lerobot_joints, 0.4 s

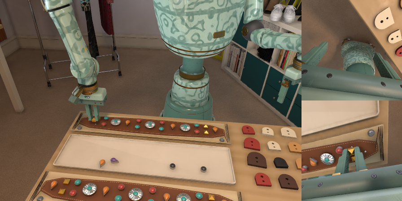R joints 19 91 -95 101 -136 17 75, 102 -532 52, 1 0 -100, -60 -80 0, 15. L joints 14 -4 -9 93 46 -131 57, 407 172 101, 0 0 -100, 0 -100 0, 110. Torso joints 447. Base. Camera 845 -683 628, -73 39 -57, 48 88 -1
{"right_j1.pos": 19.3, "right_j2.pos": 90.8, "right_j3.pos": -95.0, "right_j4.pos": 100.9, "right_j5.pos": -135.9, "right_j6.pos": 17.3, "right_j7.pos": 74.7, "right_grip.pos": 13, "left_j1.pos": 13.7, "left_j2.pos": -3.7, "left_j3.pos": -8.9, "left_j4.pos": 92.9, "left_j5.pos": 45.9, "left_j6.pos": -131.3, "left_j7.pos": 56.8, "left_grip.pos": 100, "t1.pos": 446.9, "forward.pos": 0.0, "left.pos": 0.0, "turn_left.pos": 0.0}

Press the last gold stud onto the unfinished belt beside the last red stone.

{"right_j1.pos": 18.9, "right_j2.pos": 89.0, "right_j3.pos": -95.2, "right_j4.pos": 99.3, "right_j5.pos": -138.5, "right_j6.pos": 17.1, "right_j7.pos": 76.5, "right_grip.pos": 0, "left_j1.pos": 13.7, "left_j2.pos": -3.7, "left_j3.pos": -8.9, "left_j4.pos": 92.9, "left_j5.pos": 45.9, "left_j6.pos": -131.3, "left_j7.pos": 56.8, "left_grip.pos": 100, "t1.pos": 447.0, "forward.pos": 0.0, "left.pos": 0.0, "turn_left.pos": 0.0}
